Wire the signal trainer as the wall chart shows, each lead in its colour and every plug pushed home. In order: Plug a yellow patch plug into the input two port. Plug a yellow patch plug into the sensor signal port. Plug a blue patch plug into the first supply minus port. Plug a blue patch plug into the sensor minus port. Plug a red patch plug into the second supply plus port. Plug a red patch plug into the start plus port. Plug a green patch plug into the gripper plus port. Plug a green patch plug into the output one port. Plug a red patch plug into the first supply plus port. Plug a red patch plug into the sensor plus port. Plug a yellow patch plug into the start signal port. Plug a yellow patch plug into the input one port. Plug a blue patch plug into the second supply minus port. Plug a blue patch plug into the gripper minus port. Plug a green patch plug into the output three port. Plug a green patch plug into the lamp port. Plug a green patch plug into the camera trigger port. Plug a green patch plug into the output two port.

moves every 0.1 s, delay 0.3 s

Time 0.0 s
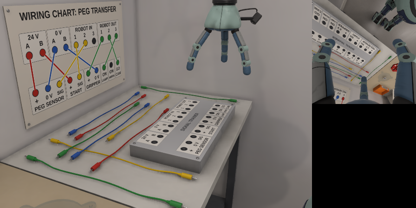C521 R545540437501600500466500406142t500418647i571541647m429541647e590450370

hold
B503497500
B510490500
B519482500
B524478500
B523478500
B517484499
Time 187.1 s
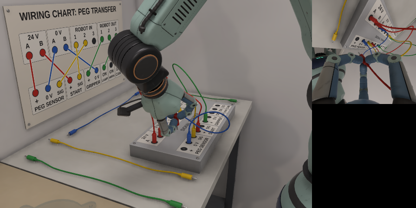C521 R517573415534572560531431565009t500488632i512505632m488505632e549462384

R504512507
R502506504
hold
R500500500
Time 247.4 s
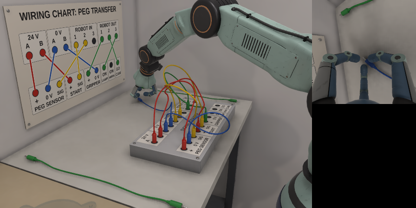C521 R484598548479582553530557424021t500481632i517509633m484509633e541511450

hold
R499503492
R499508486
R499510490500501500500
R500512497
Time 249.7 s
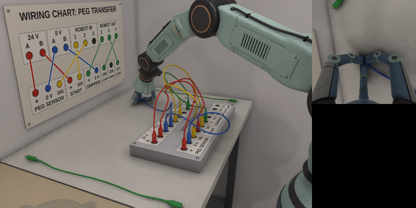C521 R483603544479582553530557424009t500489631i513506632m488505632e540510448

R502487497t500502499i490497494m510496493
R501496499t500502499i489497493m511496492
Rt500503498i488497492
Rm512496491
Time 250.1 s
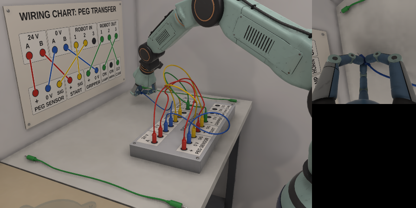C521 R484594542479582554530558424008t500490631i513505632m488505632e542502445

R500498500t500502500i489497493m511497492
R500489500498502501500t500500501i490498494m511497493
R500477500495504502500m510498493
R504462498489509504500t500499502i491499495m510498494
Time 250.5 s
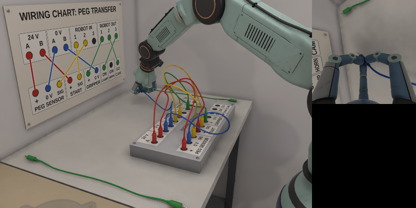C521 R484593541479582553530557424007t500491630i512505632m488505632e542501445

R510453494484514506500t500498502m509499494
R520451486480517507500
R531456477478519507500
R539464471478519508500i492499495
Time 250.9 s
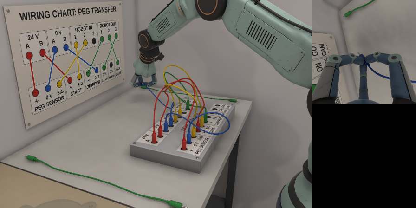C521 R486580540481587546518549415008t500491631i512505632m488505633e545496444

R545472468478519508500
R548478466477519508500
R549480465477519508500
R550481465477519507500i492500495
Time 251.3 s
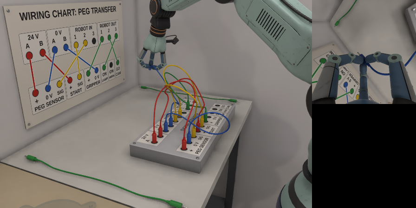C521 R500563529479595523488521403009t500489632i512505632m488505632e555483440

R550482465476520507500t500499501
R550482465476520508500m509500495
R550482465477519508500
R550483464477518508500i492499495
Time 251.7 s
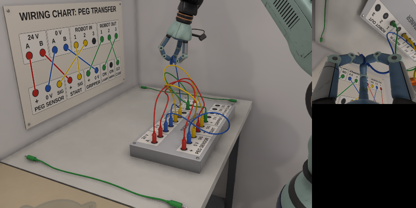C521 R518555516472596501463491408009t500489632i513505632m488505632e565474436

R549486464477519507500
R547499462477519507500
R538516461478518507500
R520536469484513506500i492498495
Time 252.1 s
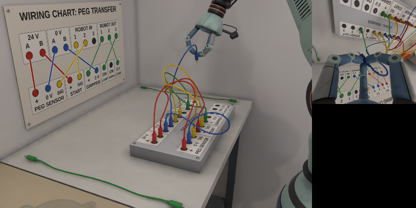C521 R540547500458588480442457431009t500488632i512507632m488505632e577466430

R502552479490507503500
R490559486495503501500
R486557490
R488548492
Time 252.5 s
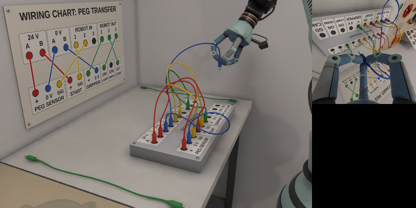C521 R555552484442576469434435463009t500488633i512507632m488505632e584463428

R491537494500500499500
R493526496
R495517497
R498509499t500500499
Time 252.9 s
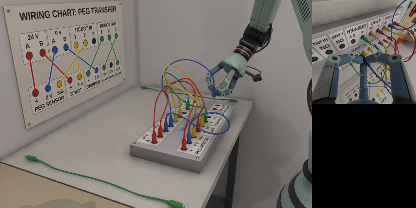C521 R549578478440573467434432468009t500488633i512507632m488505632e581471439

R499504499
hold
Rt500503498i494497497m506498496
hold
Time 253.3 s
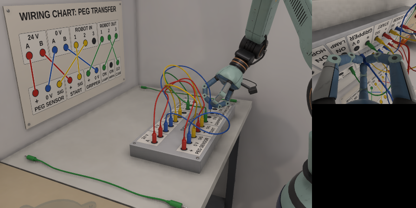C521 R547585477441574467434432468010t500488632i512507632m488505632e580473441

hold
Rt500501499i494498496m507499496
hold
hold
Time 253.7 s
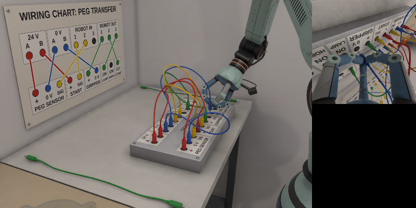C521 R547585477441574467433432468008t500490631i512506632m488504632e580473441

R499504498504500502500
R498507497507500504500t500500501
R498506498
R499505499
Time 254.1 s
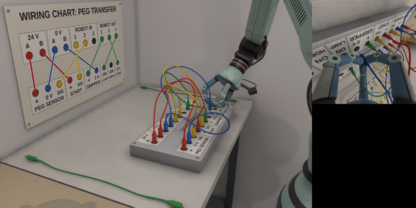C521 R547585477441574467433432468008t500490630i512506632m488504632e580473441

R500505500i493498496
R500505500501500500500
R500505500502500498500
R500505500502500496500
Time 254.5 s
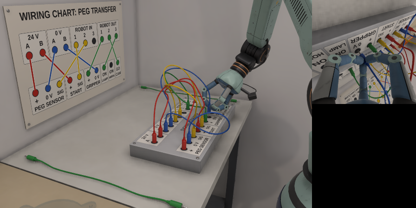C521 R546587476438573472436432464008t500490631i512506632m488504632e580473441

hold
Rt500501499i494497496
hold
hold
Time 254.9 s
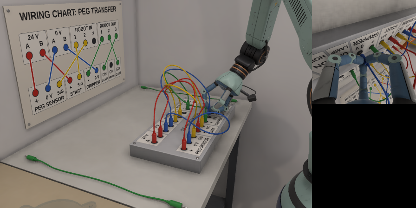C521 R546590476441576474434435462008t500490631i512506632m488505632e580473441

R499501499503499494500i497499498m503499498
R498500499505497488500t500500501i499500500m501500500
R497499498506496486500t500497501i502501500m498501500
R497499499507496485500
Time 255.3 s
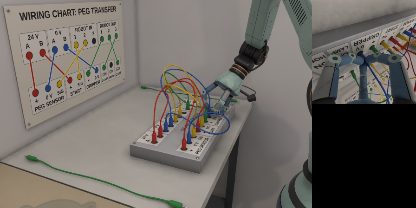C521 R546590476441576474434435462008t500491630i512506632m488504632e580473441

R497499499507496485500
R497499499507495486500i501501500
R497499499507495485500i499500500
R498499499506496486500t500499500
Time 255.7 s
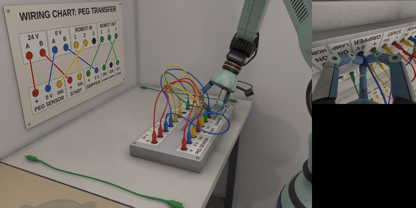C521 R546590476458588478425453454011t500489631i513507632m486505632e575469434

R498499499504498492500
Rt500499500
hold
Rt500499501i496498501m505500501
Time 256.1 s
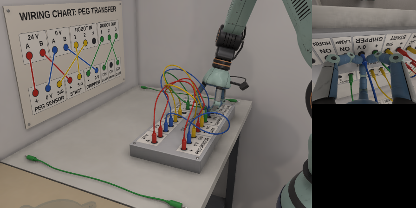C521 R546590476479597486421475444012t500487631i514507632m486505632e570466427

Rt500502499i496498498m506499497
Rt500508496i489494492m512495492
Rt500514490i483491484m517491484
Rt500515490i482490484m518491484
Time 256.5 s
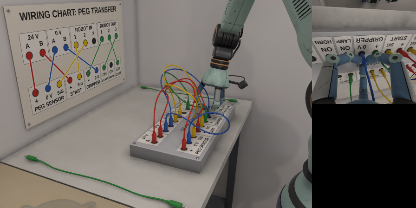C521 R546590476481597487421477444012t500486632i513507632m487506632e570465426

R500501500i483491485
R500502500i484491486m517491486
R500505500
R499507499t500513491i485491487m516491487
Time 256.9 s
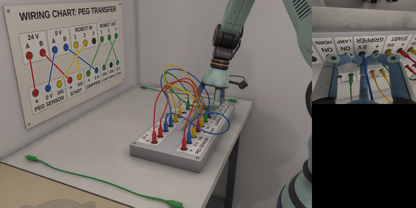C521 R546590476482597487420478444007t500487631i510505631m490505631e570465426

R499508499
R499509499
R499509499t500512492i486491488m516492487
R499508499
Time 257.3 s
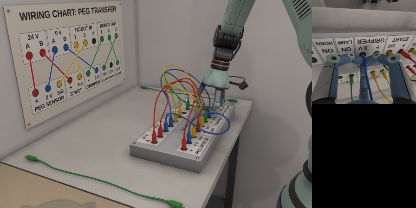C521 R546591476482597487420478444007t500488631i510506631m489505631e570466427

Rt500512492i485490488m517491487
Ri484490486m517490486
Rt500513492
Ri483489486
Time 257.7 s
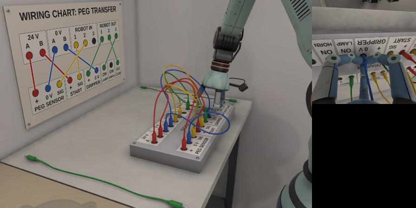C521 R546592476481597488420478444008t500489630i510507630m489506631e569466428

R499506499
R499503499
R499500499t500510494i487492490m514492490
R499498499t500503498i495497497m505497497
R499496499t500499499i501501500m500501500
R499487500t500497499i502502500m498502500
R500475500t500501499i499501499m501501499
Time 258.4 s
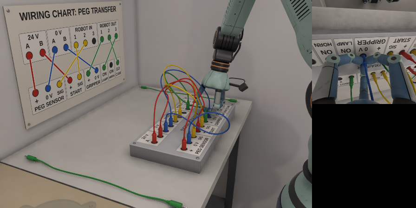C521 R546592476482597487420478444007t500488631i510507631m489506631e569466428

R500461500t500496500i503502500m496502500
R500450500t500493501i506503501m494504501
R500441500t500481504i517509504m483510504
R499435497499500499500t500480510i523512514m478513514
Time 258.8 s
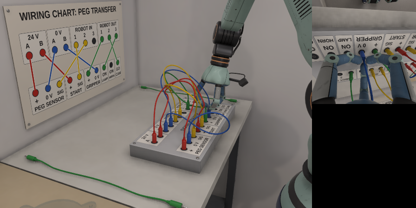C521 R546586476481597487421477444011t500486630i511508631m488507631e571464424

R496436490496503498500t500476515i520511513m481511513
R492442480492507496500t500489508i506503501m494503501
R485456463489511494500t500497502i502501500m498501500
R480473448487513491500t500505497i497498494m503498494
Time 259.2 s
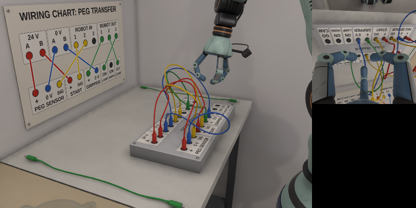C521 R546561476482598488420478444042t500470635i525515636m475515636e575457410

R477491440488513489500t500509492i497498494m503498494
R476502438489513488500t500513490i492495492m509495492
R476506437490513487500t500509492i490494495m510494495
R476507436492513486500i491494497m509495497
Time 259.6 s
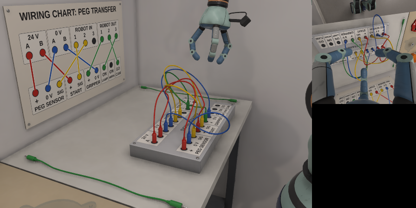C521 R541541460488597477411480460060t500461643i533519641m467519641e577453398

R475508436493513485500i495497499
R475508436495512484500t500502499i495497499m505497499
R476508436497512484500t500505500i495498500m505497500
R476508435499512483500i498499500m501499500
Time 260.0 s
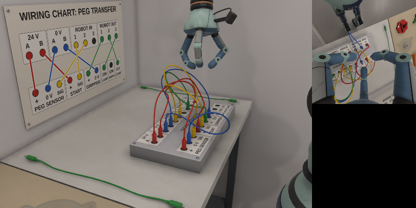C521 R531543432502594466402495481037t500473633i523513633m477513633e578451390

R476510435500511483500t500505498i496498497m504498497
R476515438502511483500t500503500i499499500m501499500
R478528444504511483500t500503498i494496497m506497497
R482542453506510484500t500508496i488493493m512493493
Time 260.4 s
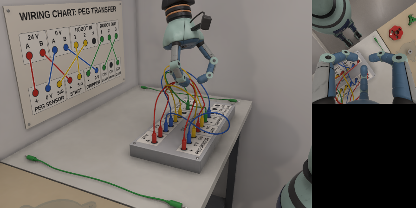C521 R522546404519591462402521499026t500477633i518510633m482510633e576451388

R488555468508509485500t500502499i498499499m502499499
R493564482509509486500t500499502i505503503m496503503
R496567492510509487500
R499564497511507489500i505503503m495503503
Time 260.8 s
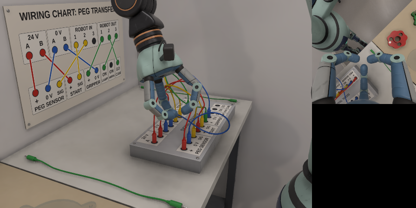C521 R513560379539586466413546518009t500484630i510505628m490506628e555458389

R500552499507504494500
R500539500
R500527500
R501518500
